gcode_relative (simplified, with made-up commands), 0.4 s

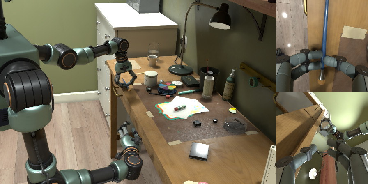R 522 -14 3, 49 87 8, -70 34 64, 19, tips 0 -19 146, 12 17 146, -12 18 147. L 715 339 13, 16 -6 -99, 94 -29 17, 1, tips 0 11 130, 12 -7 130, -12 -7 130. Camera -107 -1015 741, 50 75 -43, 84 -54 4

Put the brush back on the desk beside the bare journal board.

T1 G91 G1 X0.0 Y0.0 Z0.0 A0.0 B0.0 C0.0 S18.8
T2 G91 G1 X0.9 Y0.4 Z-10.7 A0.0 B0.0 C0.0 S0.0
